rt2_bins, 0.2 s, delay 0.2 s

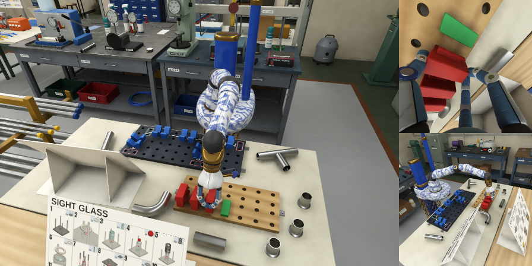R 750 109 73, 25 2 -97, 97 0 25, 48, tips 0 -79 146, 7 5 147, -7 4 147. Base. Camera 1297 224 818, -77 -21 -60, -25 97 -1

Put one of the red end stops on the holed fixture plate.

0 128 128 141 128 128 128 195 128 128 128 128 128 128 128 128 128 128 128 128
